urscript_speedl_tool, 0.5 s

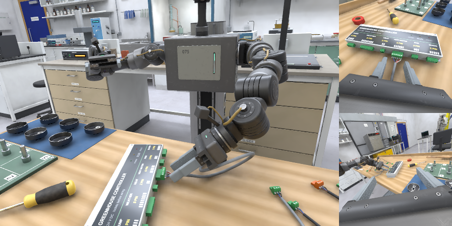R -266 140 886, 26 7 -96, -96 3 -26, 110. L -3 324 449, -82 56 -9, 2 19 98, 46. Camera 356, -2 37 93, 100 6 0

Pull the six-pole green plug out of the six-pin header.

speedl(in_tool([0.000, 0.000, 0.000, 0.00, 0.00, 0.00]), a=5) # right
rq_move(0) # right
speedl(in_tool([0.023, 0.005, 0.032, 0.08, -0.02, 0.35]), a=5) # left
rq_move(149) # left
